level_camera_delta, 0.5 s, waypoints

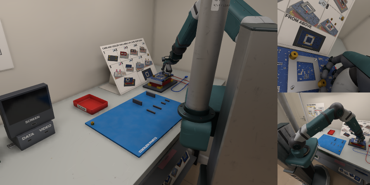R 188 413 1120, 0 100 0, -21 0 98, 6, tips 13 32 106, 23 62 108, 6 45 67. Base. Camera 478, 1 43 90, 100 -2 0

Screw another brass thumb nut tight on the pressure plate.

R500500500500500500494t500509499i501489498m500500502
